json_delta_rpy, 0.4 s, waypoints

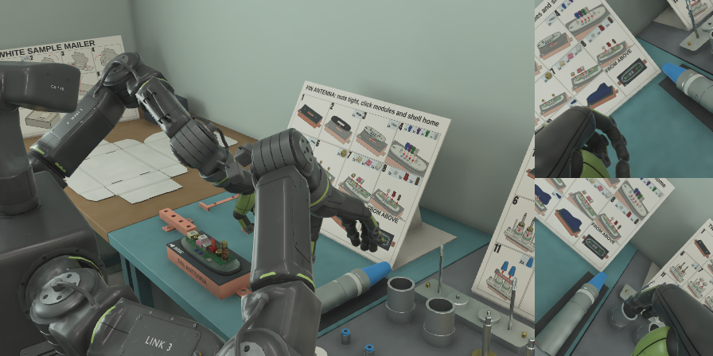R 410 -274 152, 0 1 -100, 98 18 1, 96, tips 15 -12 123, 21 106 124, 4 106 125, -13 107 122, -28 104 102. L 411 -56 96, 1 -2 -100, -100 0 -1, 0, tips 17 -39 105, 21 -52 106, 7 -44 66, -10 -42 59, -21 -41 53. Base. Camera -74 -944 641, 45 80 -40, 86 -51 -6

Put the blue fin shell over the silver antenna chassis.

{"right": {"position": {"x": 1.3, "y": -0.7, "z": -0.7}, "thumb": {"thumb_x": 0.0, "thumb_y": 0.1, "thumb_z": 0.0}}, "left": {"position": {"x": 1.1, "y": -0.6, "z": -0.5}, "rotation": {"roll": 0.0, "pitch": 0.0, "yaw": -0.1}, "thumb": {"thumb_x": 0.0, "thumb_y": -0.7, "thumb_z": 0.6}, "index": {"index_x": -0.6, "index_y": 1.3, "index_z": 0.6}, "middle": {"middle_x": 0.0, "middle_y": -1.0, "middle_z": -2.0}, "ring": {"ring_x": 0.0, "ring_y": -1.0, "ring_z": -2.0}, "little": {"little_x": -0.1, "little_y": -0.8, "little_z": -1.9}}, "base": {"forward": 76.0, "left": 5.3, "turn_left": -5.9}}
